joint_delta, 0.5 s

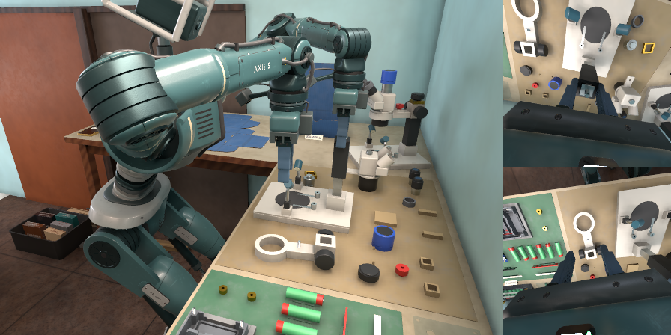R joints 144 61 -121 126 120 -91 65, 326 -245 193, 0 0 -100, 10 99 0, 48. L joints 122 -4 -107 68 126 -86 53, 454 -79 198, 0 0 -100, 21 98 0, 33. Torso joints 264. Base. Camera 325 -852 472, -9 91 -41, 100 10 -1

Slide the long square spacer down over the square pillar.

L464504473541473557520467 B500500500
